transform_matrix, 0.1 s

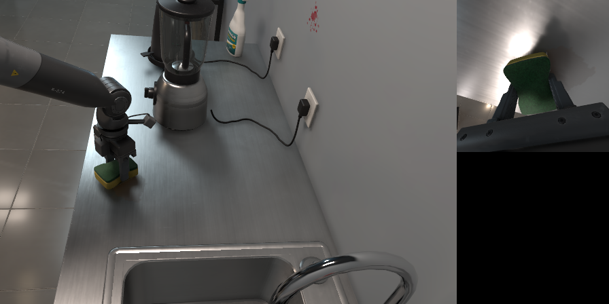R 550 268 21, 1 0 -100, 62 -78 1, 52. Camera 650 -467 751, 18 73 -66, 98 -13 13
matrix: 0.782 0.623 0.008 0.550 0.623 -0.782 -0.002 0.268 0.005 0.007 -1.000 0.021; gripper: 0.052

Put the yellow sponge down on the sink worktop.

matrix: 0.743 0.669 0.008 0.559 0.669 -0.743 -0.002 0.302 0.005 0.007 -1.000 0.037; gripper: 0.051
